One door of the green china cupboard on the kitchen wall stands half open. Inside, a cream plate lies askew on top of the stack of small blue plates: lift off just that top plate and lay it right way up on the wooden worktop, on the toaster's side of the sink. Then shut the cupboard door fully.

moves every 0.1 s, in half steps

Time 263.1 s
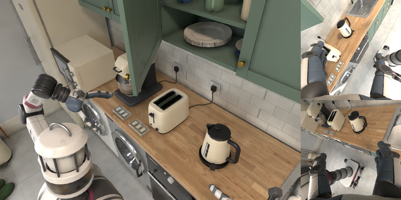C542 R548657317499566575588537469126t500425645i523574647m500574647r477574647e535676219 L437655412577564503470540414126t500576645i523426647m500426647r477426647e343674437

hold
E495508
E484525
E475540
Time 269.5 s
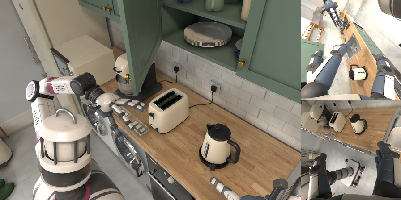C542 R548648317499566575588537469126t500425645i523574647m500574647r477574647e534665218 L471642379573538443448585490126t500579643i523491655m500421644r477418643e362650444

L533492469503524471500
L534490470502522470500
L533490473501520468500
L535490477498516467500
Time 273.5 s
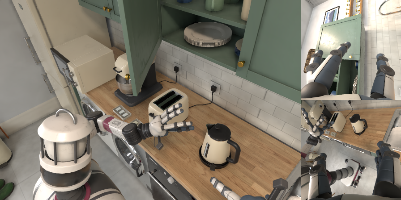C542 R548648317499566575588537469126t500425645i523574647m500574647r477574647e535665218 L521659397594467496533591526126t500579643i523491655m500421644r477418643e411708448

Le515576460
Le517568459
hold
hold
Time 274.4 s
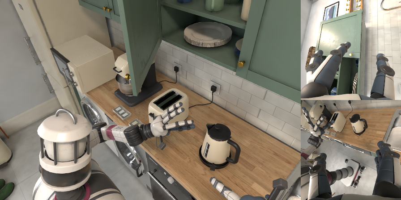C542 R548648317499566575588537469126t500425645i523574647m500574647r477574647e535665218 L523659399593465502533590528126t500579643i523491655m500421644r477418643e415721440

L524502541498470488500e532526471
L525502546498468488500e533522473
L521502548498466488500e532514479
L517502548497466486500e531508481
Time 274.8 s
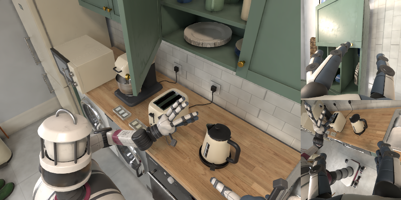C542 R548648317499566575588537469126t500425645i523574647m500574647r477574647e535666218 L528659409587456524534587535126t500579643i523491655m500421644r477418643e422725435

L515500549497466486500e531512477
L510500549498466488500e530520468
L504500550496466488500e529518469
L499502553496466488500e523500488
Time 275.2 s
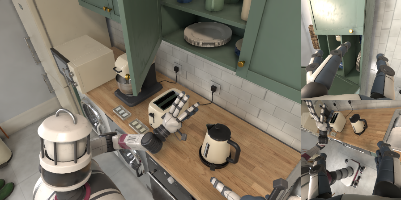C542 R548648317499566575588537469126t500425645i523574647m500574647r477574647e535665218 L530659419575450543534585541126t500579643i523491655m500421644r477418643e428728429

L494502556497466486500e519490497
L487500561497466486500e515496494
L480500565498468488500
L468500572498468488500e495486516
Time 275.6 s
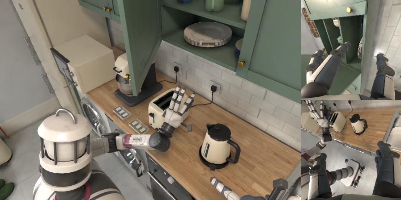C542 R548648317499566575588537469126t500425645i523574647m500574647r477574647e535665218 L527659434555444562531582548126t500579643i523491655m500421644r477418643e431727428

L455500581498470488500
L445500584497476490500e467476536
L439500580497482495500e450474543
L432496573498490496500e433474545
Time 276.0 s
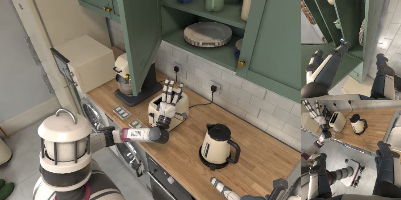C542 R548648317499566575588537469126t500425645i523574647m500574647r477574647e535665218 L516659452539441571527581552126t500579643i523491655m500421644r477418643e423722436

L428494564e422466549
L431492546500498500500e424468541
L439492530e435478526
L446494518e442480520
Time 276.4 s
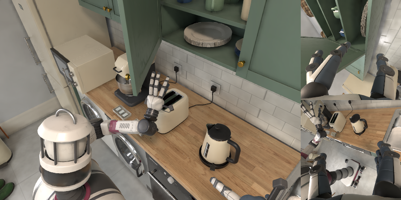C542 R548648317499566575588537469126t500425645i523574647m500574647r477574647e535665218 L501657462537441572527581552126t500579643i523491655m500421644r477418643e408716444

L452498512e448472521
L456500510500502500500e449474516
L456500510
L449500511499504498500
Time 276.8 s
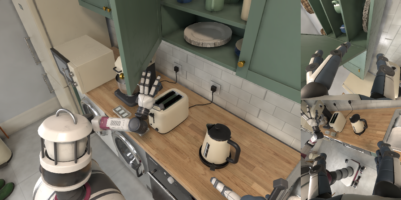C542 R548648317499566575588537469126t500425645i523574647m500574647r477574647e535665218 L492657464538441572527581552126t500579643i523491655m500421644r477418643e396711448

L442500515499504498500
L437500518500504500500e418462508
L433498522500504500500e412448506
L433498527500504500500e409450499
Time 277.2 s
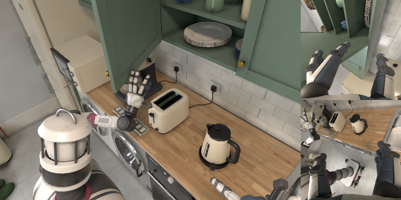C542 R548648317499566575588537469126t500425645i523574647m500574647r477574647e535666218 L477657468540442570529581551126t500579643i523491655m500421644r477418643e378703449

L435500530500504500500
L439500530500504500500
L444500530500504500500
L450500529500504500500
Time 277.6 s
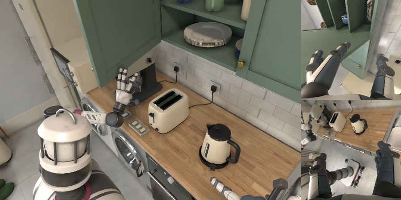C542 R548648317499566575588537469126t500425645i523574647m500574647r477574647e535665218 L464657475543441569531581550126t500579643i523491655m500421644r477418643e361693446

L458500527500504500500
L464500526
L471500522499502498500
L478500519
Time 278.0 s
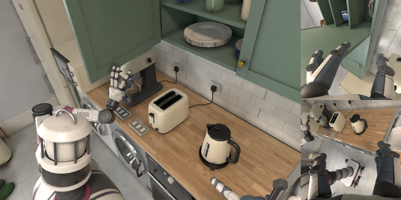C542 R548648317499566575588537469126t500425645i523574647m500574647r477574647e535665218 L456657480544441568532581549126t500579643i523491655m500421644r477418643e351685443

L482500514
L490500507
hold
hold
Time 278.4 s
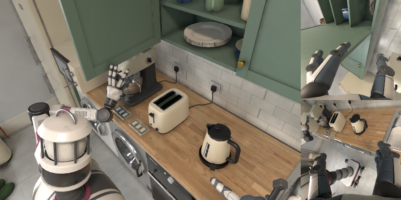C542 R548648317499566575588537469126t500425645i523574647m500574647r477574647e535665218 L454657482544441568533581549126t500579643i523491655m500421644r477418643e349683442

L500500500
hold
L502500499501502502500
L520500496499506503500
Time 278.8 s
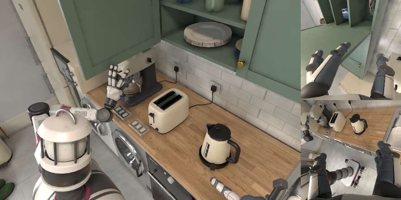C542 R548648317499566575588537469126t500425645i523574647m500574647r477574647e535665218 L454657482545441568532581549126t500579643i523491655m500421644r477418643e349683442

L544498488497510504500
L570496478494516506500
L589494471490520507500
L597490464490524510500
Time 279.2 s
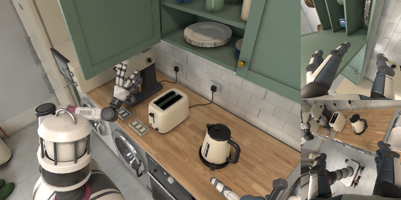C542 R548648317499566575588537469126t500425645i523574647m500574647r477574647e535665218 L465657479552445565534584543126t500579643i523491655m500421644r477418643e357688446

L596488462490526510500
L595484461490526510500
L596482462490526512500
L598480470492526511500e573508518
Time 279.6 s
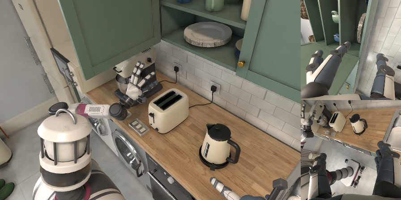C542 R548648317499566575588537469126t500425645i523574647m500574647r477574647e535665218 L489654470569456557534590529126t500579643i523491655m500421644r477418643e371692451

L599480477492524511500e575502517
L601476485492522511500e577492516
L601474494494522510500e579486512
L602472500496522509500e577478509
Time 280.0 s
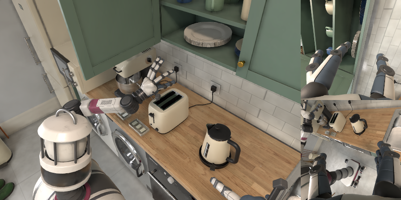C542 R548648317499566575588537469126t500425645i523574647m500574647r477574647e535666218 L511649466580464547531593519126t500579643i523491655m500421644r477418643e389691454

L601472503496520509500e580472505
L599472503496518509500e578466501
L599474503496518509500e578464497
L601472503496518509500e584460491
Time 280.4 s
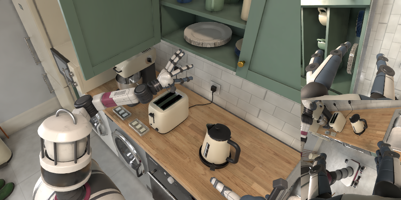C542 R548648317499566575588537469126t500425645i523574647m500574647r477574647e535665218 L533643466588470536528595512126t500579643i523491655m500421644r477418643e406685454

L600474501498516508500e579458487
L589476500498514505500
L573480502497512504500
L556484502497508504500
